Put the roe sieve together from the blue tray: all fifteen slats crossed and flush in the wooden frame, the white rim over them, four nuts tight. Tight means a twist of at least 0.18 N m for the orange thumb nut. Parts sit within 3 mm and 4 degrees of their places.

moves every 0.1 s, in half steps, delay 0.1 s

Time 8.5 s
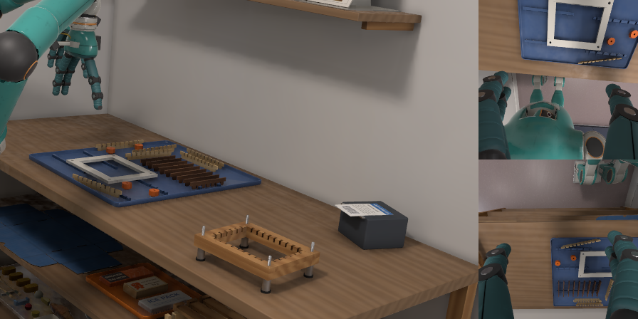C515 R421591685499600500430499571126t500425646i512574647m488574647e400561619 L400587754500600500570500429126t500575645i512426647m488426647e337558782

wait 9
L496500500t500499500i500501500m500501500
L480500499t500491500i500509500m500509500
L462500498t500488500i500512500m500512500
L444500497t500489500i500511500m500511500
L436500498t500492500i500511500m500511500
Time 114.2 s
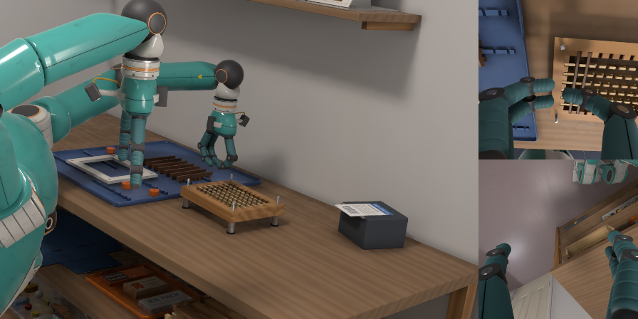C515 R468591560500600500480499598126t500425646i512574647m488574647e415561516 L499634725498600503563504423008t500513629i512488631m488488630e435593753

L467518592506498506500
L467520592506498506500
L469520592508496506500
L471520590508496506500
L471520582506498506500e467502514
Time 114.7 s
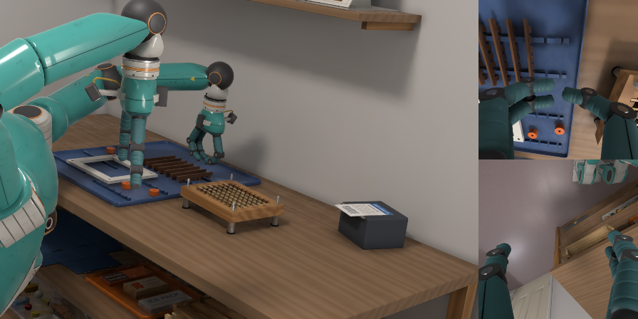C515 R468591560500600501480499598126t500425646i512574647m488574647e415561516 L491639751492599509565512425008t500513629i512488631m488488630e424595760

L476522566504498504500e477498509
L486524543504498502500
L493520522
L498510508
hold
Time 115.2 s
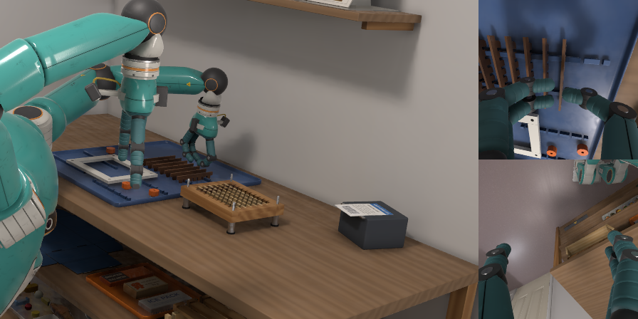C515 R468591560500600501480499598126t500425646i512574647m488574647e415562516 L486644764490599512566516426008t500513629i512488631m488488630e418596762

hold
hold
L500514500
L500526500
L498530500
L500528500500498500500
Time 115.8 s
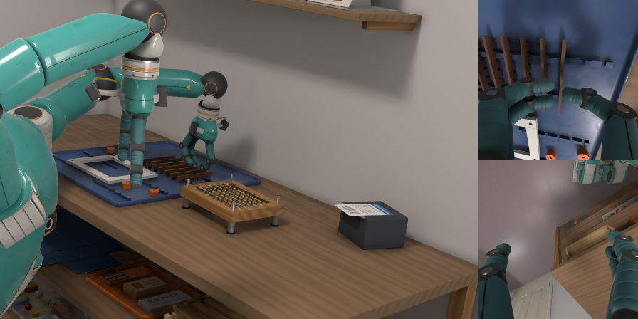C515 R468591560500600500480499598126t500425646i512574647m488574647e415561516 L486647764490599512566516426008t500513629i512488631m488488630e418597763

L500526500
L500522500
L500512500
L500504500
Lt500496500i500504500m500504500
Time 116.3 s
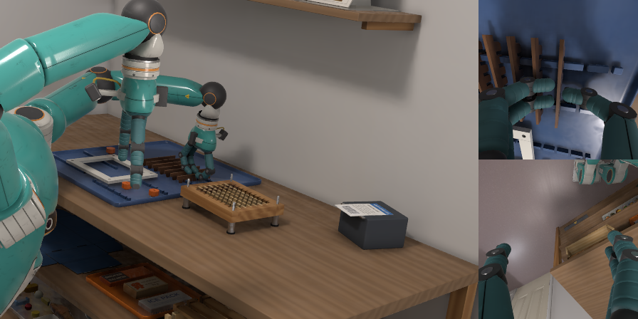C515 R468591560500600500480499598126t500425646i512574647m488574647e415561516 L486653764489599512566516427008t500513629i512488631m488488630e418598763

Lt500495500i500505500m500505500
Li500505500
Lt500496500i500505500m500505500
Lt500497497i500503498m500502498
Lt500490493i500508495m500508495
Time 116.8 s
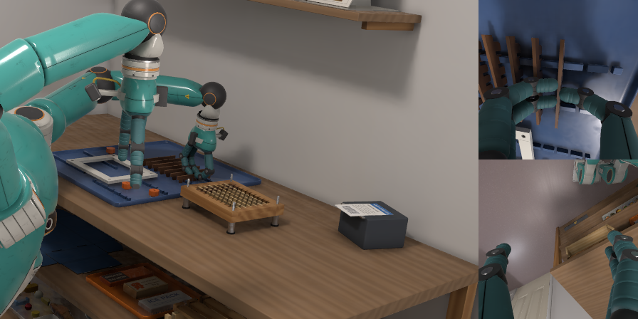C515 R468591560500600500480499598126t500425646i512574647m488574647e415561516 L486653764489599512566516427001t500510630i512492631m488492631e418599763

Lt500484487i500513490m500513491
Lt500483486i500514490m500514491
Lt500482486i500515490m500514491
Li500515491
hold
hold
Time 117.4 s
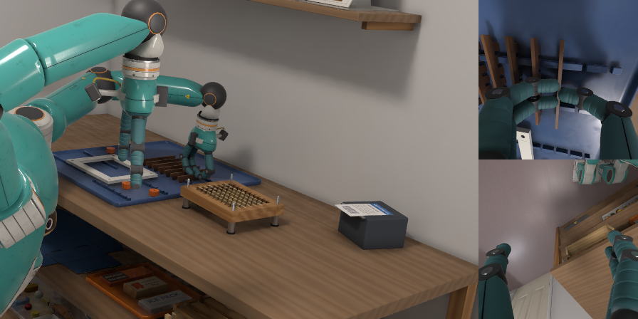C515 R468591560500600500480499598126t500425646i512574647m488574647e415561516 L486653763490599512566516427000t500509629i512493630m488493630e418599763

L498480502
L500460500
L502446496
L505442486498500500500
L514440463498502498500
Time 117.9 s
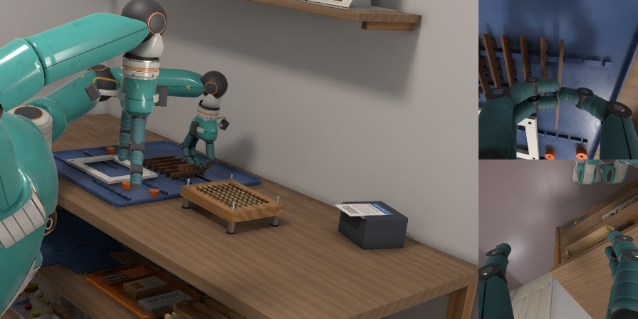C515 R468591560500600500480499598126t500425646i512574647m488574647e415561516 L486644763490599512566515427000t500509629i512493630m488493630e418597763

L523440441496502496500
L530452422496502496500
L533468414496504496500e539484478
L535482408494504496500e541486476
L537494404494502494500
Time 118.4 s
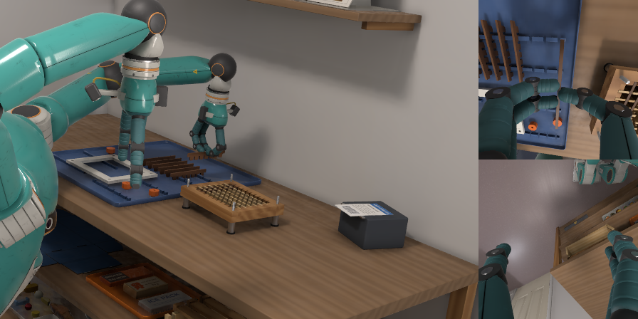C515 R468591560500600500480500598126t500425646i512574647m488574647e415561516 L493632744493599508565511425000t500509629i512493630m488493630e426593758

L536500402494504494500
L536500402492504494500
L535500406492502494500
L533502412494502494500
L524512432496502496500
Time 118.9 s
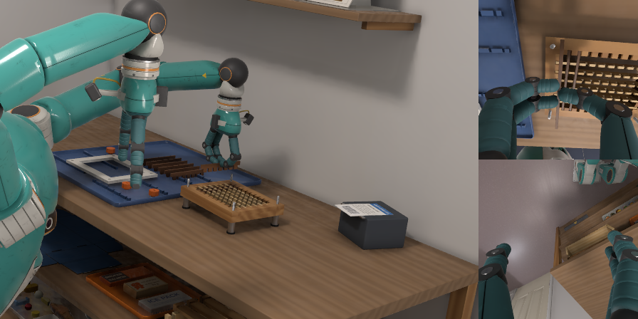C515 R468591560500600500480500598126t500425646i512574647m488574647e415561516 L503632718498600502563503422000t500509629i512493630m488493630e439592750

L515522455496502498500e519502485
L509532477
L504536492
L500526500
hold
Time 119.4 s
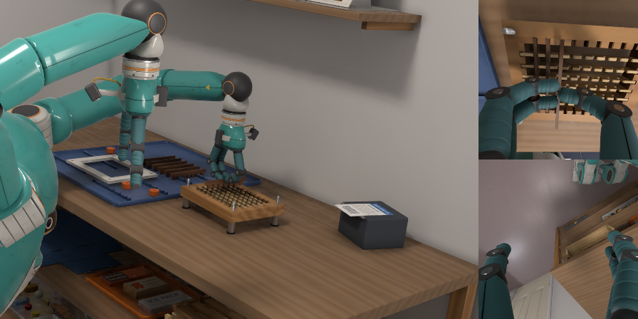C515 R468591560500600500480499598126t500425646i512574647m488574647e415561516 L506639709499600500562500422000t500509629i512493630m488493630e444594747

hold
hold
L500504500506500492500
L500510500509502487500
L500514500506502492500
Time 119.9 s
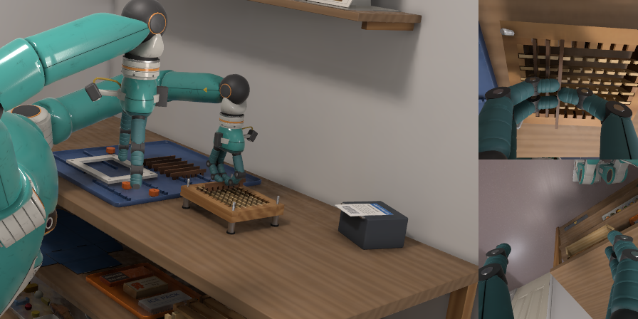C515 R468591560500600500480499598126t500425646i512574647m488574647e415561516 L506640709504600503562500422000t500509629i512493630m488493630e443595747

L500516500
L500514500
L498508500
L500506500498500502500
L500506500496500506500
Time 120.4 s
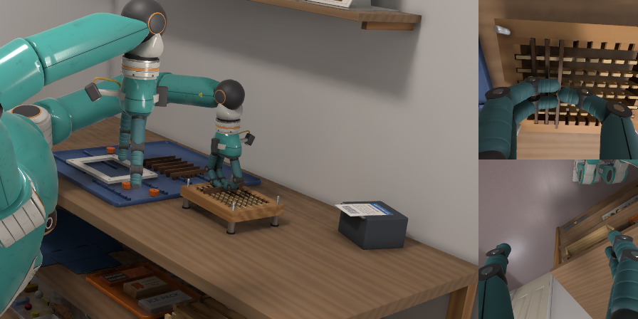C515 R468591560500600501480499598126t500425646i512574647m488574647e415561516 L506643709506600504562499421000t500509629i512493630m488493630e442595749

L500506500494500508500
L502508500494500506500
L502506500496500504500
hold
hold
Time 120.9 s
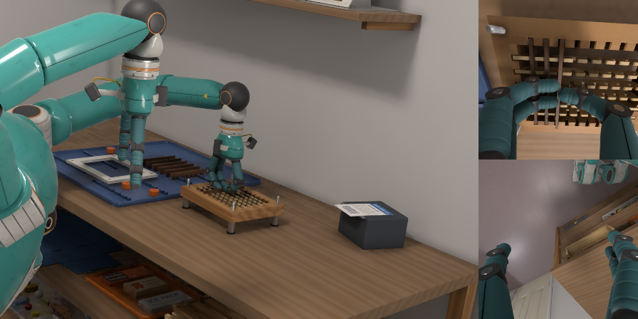C515 R468591560500600500480499598126t500425646i512574647m488574647e415561516 L506644709501600500562500421000t500509629i512493630m488493630e443597748

Lt500486489i500512493m500511494
Lt500495497i500504498m500504498
L500502500t500501500i500499500m500499500
Lt500502500i500498500m500498500
Lt500504500i500497500m500497500
Li500497500m500497500
Lt500503500i500497500m500497500
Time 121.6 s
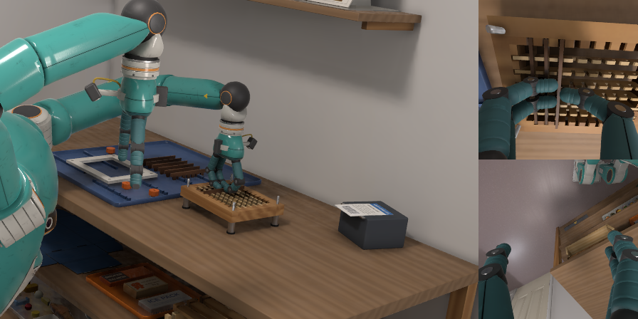C515 R468591560500600500480499598126t500425646i512574647m488574647e415561516 L506644709500600500562500421003t500511629i512491630m488491630e443597748

hold
Lt500502501i500498501
Li500498501m500498501
L500500500
hold
L500496500
L500480500
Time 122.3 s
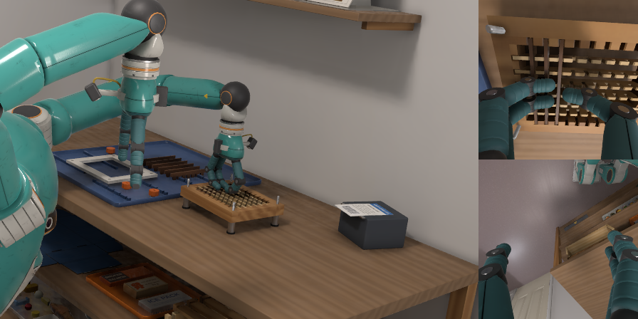C515 R468591560500600500480499598126t500425646i512574647m488574647e415561516 L506644709500600500562500421009t500514629i512488630m488488630e443597748

L500462500m500501500
L498452504t500499500
L495452514m500501500
L484470539502498502500m500500501
L474492566504498504500
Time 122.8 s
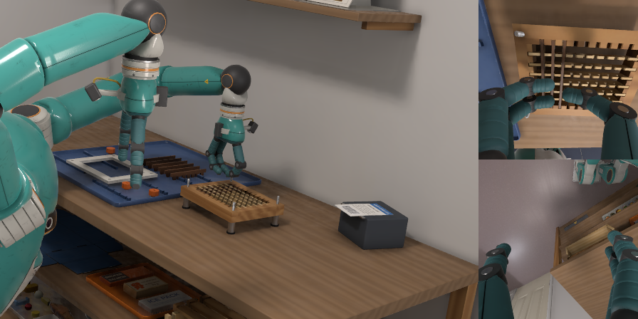C515 R468591560500600501480499598126t500425646i512574647m488574647e415561516 L505633711500600500562500421008t500514629i512488631m488488630e443593747

L467506582506498504500m500499500
L465510588506498504500e452498533
L463512590506498506500
L463512590504498506500
L461516590506496506500
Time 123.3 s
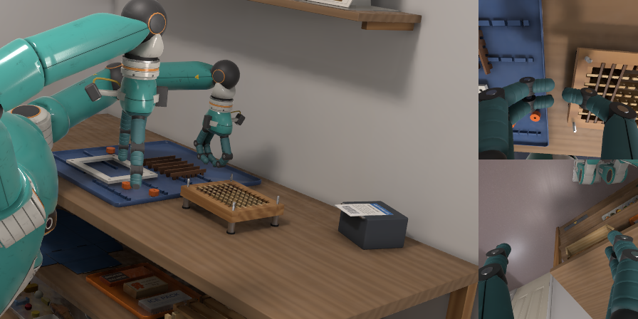C515 R468591560500600501480499598126t500425646i512574647m488574647e415561516 L496635734496600505563506423009t500513629i512488631m488487630e431593756

L463516590506496506500
L463518590506498506500
L465518588506498504500
L467516584506498504500
L468516574504498504500
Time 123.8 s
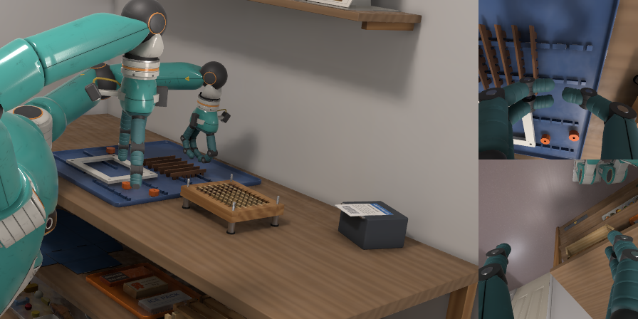C515 R468591560500600501480499598126t500425646i512574647m488574647e415561516 L486640759492599510565513425009t500513629i512488631m488487630e419595762

L477520551
L488522529502500502500
L497514512
L500506504
hold
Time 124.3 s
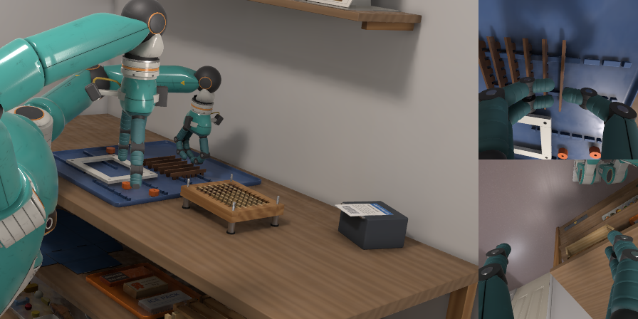C515 R468591560500600501480499598126t500425646i512574647m488574647e415561516 L482644769490599511565516426009t500513629i512488631m488487630e414597764

hold
L498518500500498500500
L498538498
L498542498500498500500
L500534500e498498500
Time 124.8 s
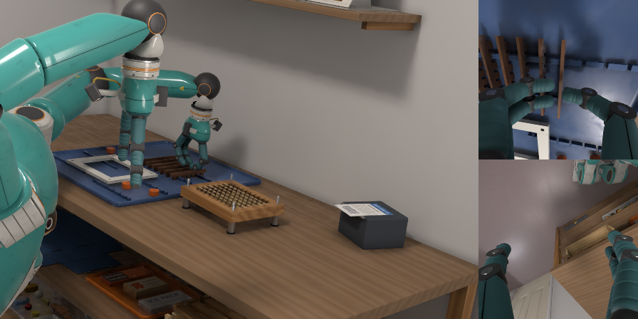C515 R468591560500600500480499598126t500425646i512574647m488574647e415561516 L481650769489599511566516426009t500513629i512488631m488487630e413598764

L500518500e498498500
L500504500
hold
Lt500496500i500504500m500504500
Lt500495500i500505500m500505500
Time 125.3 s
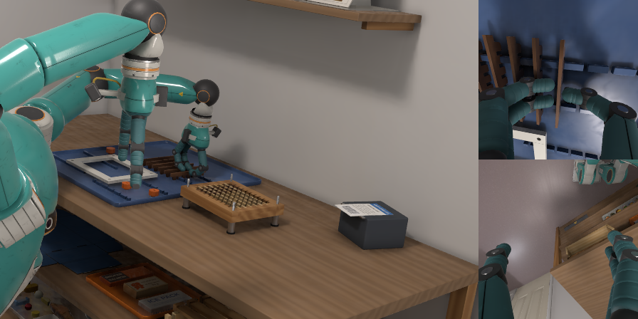C515 R468591560500600500480499598126t500425646i512574647m488574647e415561516 L481653769489599512566516427008t500513629i512488631m488487630e413598765

Li500505500
Lt500496500i500505500m500505500
Lt500498498i500503499m500502499
Lt500491493i500508495m500508495
L500502500t500484487i500513490m500513491
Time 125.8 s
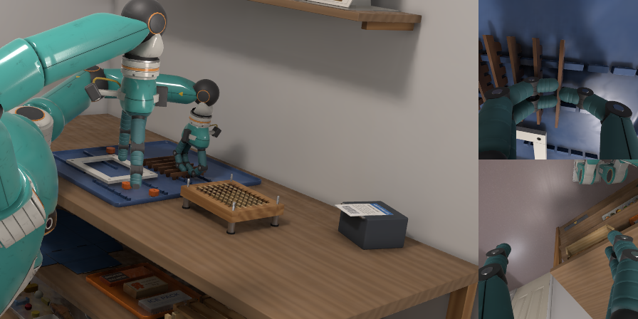C515 R468591560500600500480499598126t500425646i512574647m488574647e415561516 L481653769489599511566516427000t500510630i512492631m488492631e413598765

Lt500482486i500514490m500514491
Lt500482486i500515491m500514492
hold
hold
L500480502m500514491
L500460500
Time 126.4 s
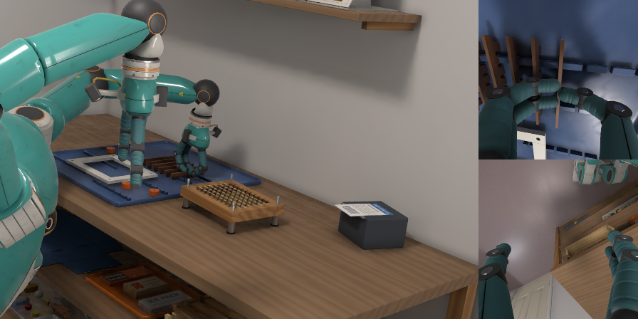C515 R468591560500600500480499598126t500425646i512574647m488574647e415561516 L482653769489599511566516427000t500509629i512493630m488493630e413598765

L502448494
L507446484
L518450461498500498500
L528454438496502496500
L534460422496502496500
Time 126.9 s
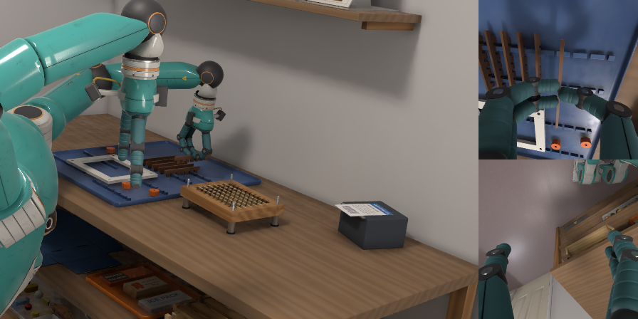C515 R468591560500600500480499598126t500425646i512574647m488574647e415561516 L484639763491599510566514426000t500509629i512493630m488493630e415596763

L537464416496502498500e545482477
L539474412496504496500
L541484409496504494500
L541494407494502496500
L541498407494502496500
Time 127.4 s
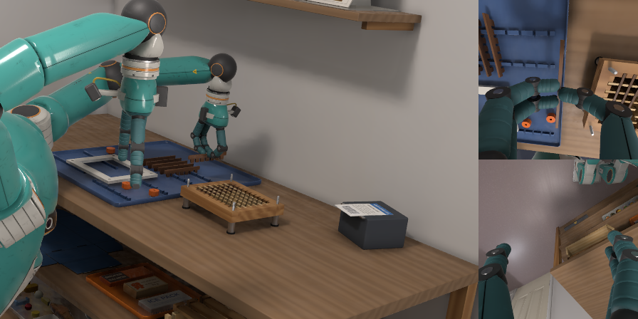C515 R468591560500600500480500598126t500425646i512574647m488574647e415561516 L495632739495600507564509424000t500509629i512493630m488493630e427593757

L541500407494504496500
L541500405494504494500
L539500410494502494500
L535502418496502496500t500481485i500514491e540494464
L528512436496502496500
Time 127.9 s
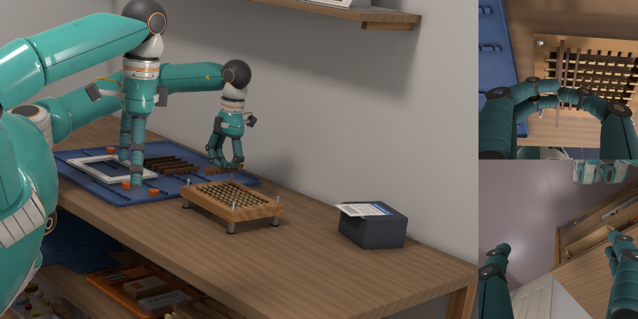C515 R468591560500600500480500598126t500425646i512574647m488574647e415561516 L505632714499600502563502422000t500509629i512493630m488493630e441593748

L518524459
L509534479
L502536494
L500524500
hold
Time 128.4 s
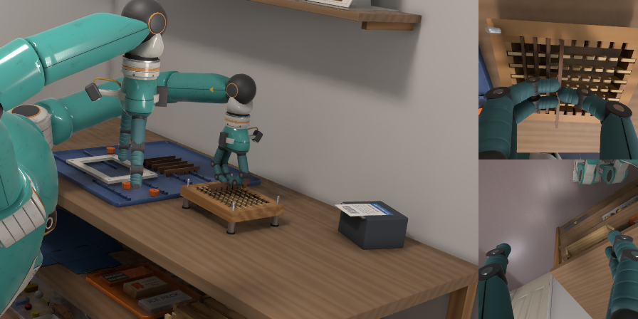C515 R468591560500600500480499598126t500425646i512574647m488574647e415561516 L509639706500600501562501422000t500509630i512493630m488493630e447594744

hold
hold
L500502500504500494500
L500508500507500488500
L500512502
L500514500
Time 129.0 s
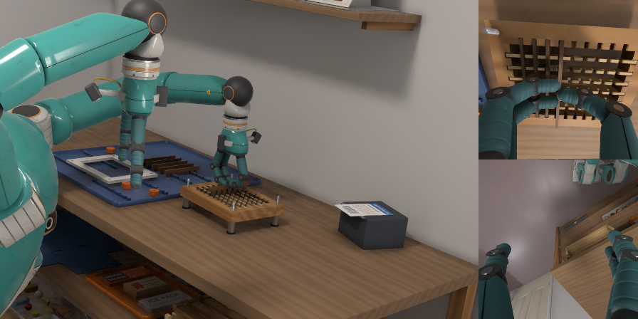C515 R468591560500600500480499598126t500425646i512574647m488574647e415561516 L509640706504600503562500422000t500509630i512493630m488493630e446595745

L500512500
L498508498
L500506500498500502500
L500506500496500504500
L500508500494500506500
